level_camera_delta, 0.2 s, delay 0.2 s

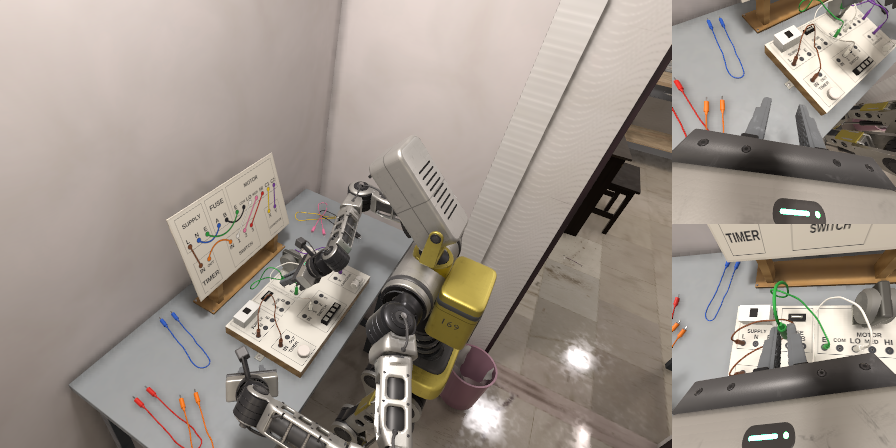R -41 952 864, -66 73 19, 28 0 96, 10. L -95 941 548, -13 66 73, 98 0 18, 36. Base. Camera 1960, 8 63 77, 99 -12 0

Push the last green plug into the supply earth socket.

R471550451504502514490 L500500500500500500500
